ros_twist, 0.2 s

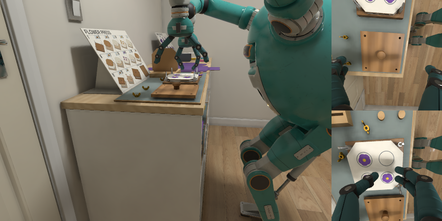R 420 -34 887, -2 0 -100, -100 0 2, 35, tips 0 -27 145, 12 26 147, -12 26 147. L 418 178 933, 0 -9 -100, -100 -1 0, 126, tips 0 91 135, 12 -90 136, -12 -90 136. Base. Camera 295 923 1016, 23 -91 -34, -97 -23 -4

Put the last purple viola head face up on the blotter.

right_twist: {linear: {x: 0.001, y: -0.229, z: 0.022}, angular: {x: -0.01, y: -0.04, z: 0.00}}
right_gripper: {position: 0.036}
right_thumb: {thumb_x: 0.000, thumb_y: 0.000, thumb_z: 0.000}
right_index: {index_x: 0.000, index_y: 0.000, index_z: 0.000}
right_middle: {middle_x: 0.000, middle_y: 0.000, middle_z: 0.000}
left_twist: {linear: {x: 0.000, y: 0.000, z: 0.000}, angular: {x: 0.00, y: 0.00, z: 0.00}}
left_gripper: {position: 0.126}
left_thumb: {thumb_x: 0.000, thumb_y: 0.000, thumb_z: 0.000}
left_index: {index_x: 0.000, index_y: 0.000, index_z: 0.000}
left_middle: {middle_x: 0.000, middle_y: 0.000, middle_z: 0.000}
cmd_vel: {linear: {x: 0.000, y: 0.000}, angular: {z: 0.00}}
